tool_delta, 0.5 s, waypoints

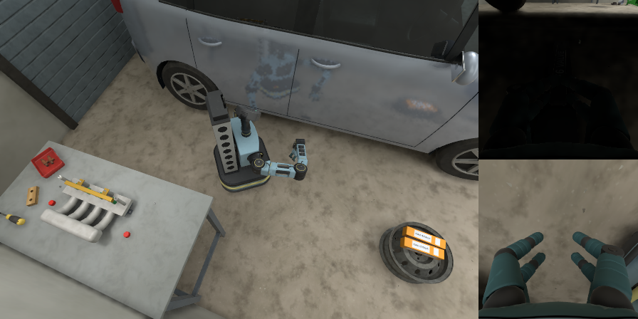R 363 1773 953, 0 100 0, -82 0 -57, 42, tips 18 -29 131, 19 29 131, -19 29 131, -19 -29 131. L 120 1912 1674, 32 33 89, 94 0 -34, 0, tips 18 9 126, 19 -3 123, -19 -20 131, -19 20 131. Base. Camera 1950, -6 88 47, 100 6 0

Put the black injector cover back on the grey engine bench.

R500500500500500500499i500500500m500500500r500500500 L500520499494500502500t500493496i500511493m500531484r500469484 B500500500
